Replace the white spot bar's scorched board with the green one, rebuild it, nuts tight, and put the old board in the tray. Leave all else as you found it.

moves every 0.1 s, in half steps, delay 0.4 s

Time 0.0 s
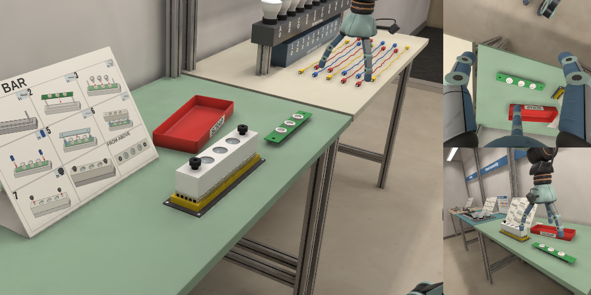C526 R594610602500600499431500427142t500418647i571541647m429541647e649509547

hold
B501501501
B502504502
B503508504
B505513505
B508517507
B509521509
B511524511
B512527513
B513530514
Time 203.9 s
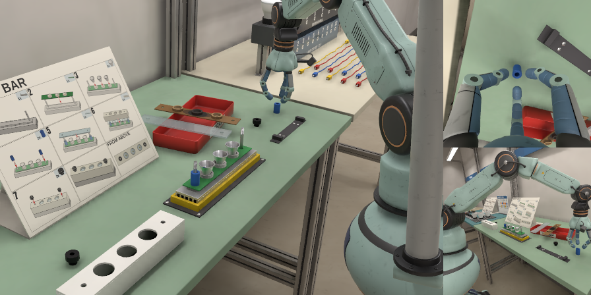C526 R551648638500600500450500413033t500475646i522513646m479512646e570550562

hold
R500500500
Rt500511500i490494500m510495500
hold
Rt500511500i490494500m510494500
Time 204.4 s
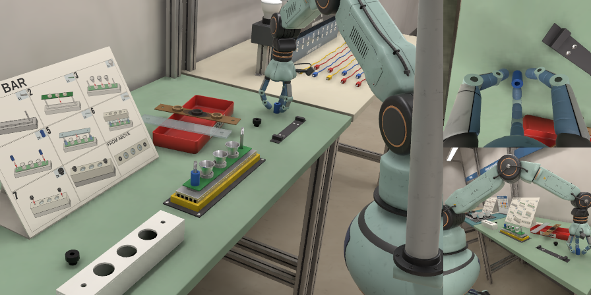C526 R551655638500600500450500413033t500475646i522513646m479512646e570553563

Rt500502499i496498498m504498498
Rt500504498i493496496m506496496
Rt500505497i492496495m508495495
Ri493496496m507496496
hold
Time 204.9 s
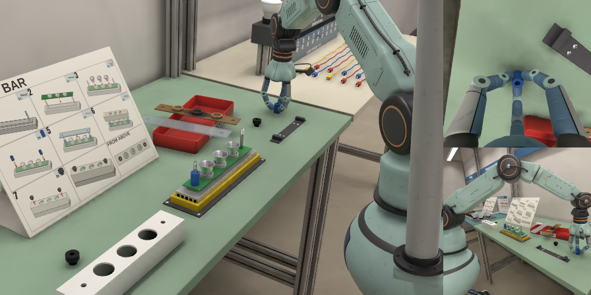C526 R550655638500600500450500413016t500485647i515508647m486508647e570553563

hold
R500494500
R500482497m506497497
R496450489
R491422473
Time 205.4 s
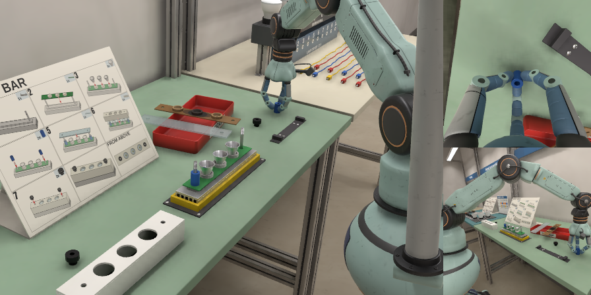C526 R551655638500600500450500413015t500485646i514508646m487507646e570553563

R479416441
R468428410
R458448390
R454466379
R452476375
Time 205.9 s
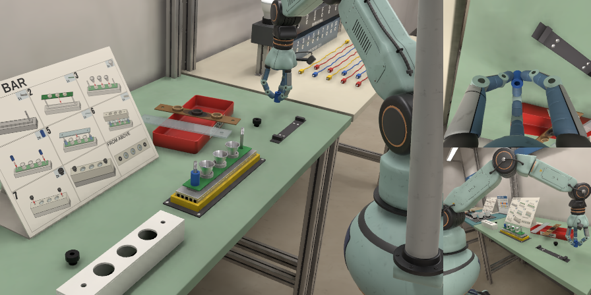C526 R549643634500600501450500414015t500485646i514508646m487507646e570546559

R454478376
R453476374
R454476376
R452478375
R454480376
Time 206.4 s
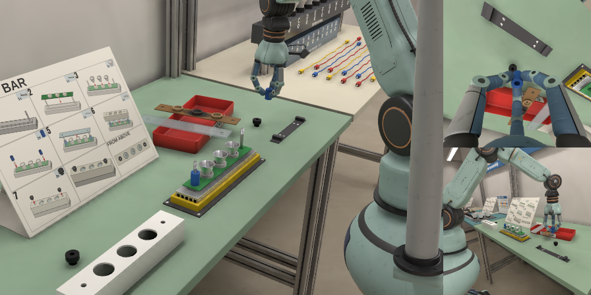C526 R538631603500600501450501414015t500485646i514508646m487507646e568526537

R452482378
R456488383
R466504406
R474518435
R484524468
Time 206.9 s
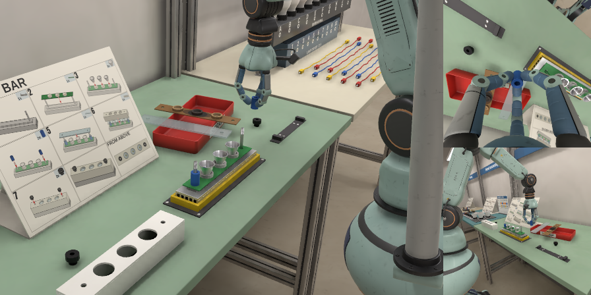C526 R526625570501600501450501414015t500485646i514508646m487507646e570514515

R496520489
R500510500
R500504500499500502500
Rt500506497i494496497
hold
